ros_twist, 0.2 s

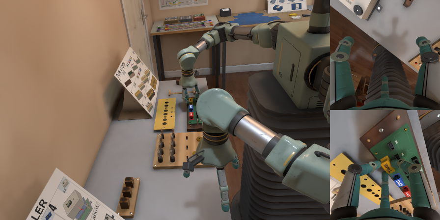R 453 -327 50, 0 0 -100, -44 90 0, 24, tips 0 -19 146, 20 11 146, -16 9 145. L 394 361 202, 0 0 -100, 94 -34 0, 142, tips 0 82 147, 71 -41 147, -71 -41 147. Base. Camera 445 815 732, 11 -83 -54, -99 -5 -11

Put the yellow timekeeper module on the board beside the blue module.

right_twist: {linear: {x: 0.000, y: 0.000, z: -0.002}, angular: {x: 0.00, y: 0.00, z: 0.00}}
right_gripper: {position: 0.022}
right_thumb: {thumb_x: 0.000, thumb_y: -0.011, thumb_z: 0.008}
right_index: {index_x: 0.043, index_y: 0.035, index_z: 0.024}
right_middle: {middle_x: -0.008, middle_y: -0.008, middle_z: 0.006}
left_twist: {linear: {x: 0.000, y: 0.000, z: 0.000}, angular: {x: 0.00, y: 0.00, z: 0.00}}
left_gripper: {position: 0.142}
left_thumb: {thumb_x: 0.000, thumb_y: 0.000, thumb_z: 0.000}
left_index: {index_x: 0.000, index_y: 0.000, index_z: 0.000}
left_middle: {middle_x: 0.000, middle_y: 0.000, middle_z: 0.000}
cmd_vel: {linear: {x: 0.000, y: 0.000}, angular: {z: 0.00}}
